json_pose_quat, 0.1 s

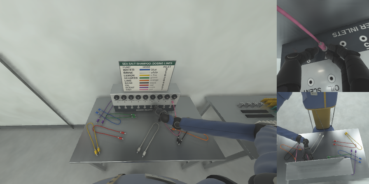R 731 -229 943, 79 -2 -62, 23 94 25, 25, tips 0 -25 176, 15 25 178, -15 20 176. Base. Camera 138 -10 1748, 73 -1 -68, -1 -100 0
{"arm": {"position": [0.731, -0.229, 0.943], "rotation": [0.434, 0.160, 0.884, 0.065], "gripper": 0.025, "thumb": [0.000, -0.025, 0.176], "index": [0.015, 0.025, 0.178], "middle": [-0.015, 0.020, 0.176]}, "base": [0.000, 0.000, 0.000]}

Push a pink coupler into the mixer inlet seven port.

{"arm": {"position": [0.724, -0.227, 0.941], "rotation": [0.437, 0.164, 0.882, 0.064], "gripper": 0.033, "thumb": [0.000, -0.026, 0.176], "index": [0.015, 0.025, 0.179], "middle": [-0.015, 0.036, 0.180]}}
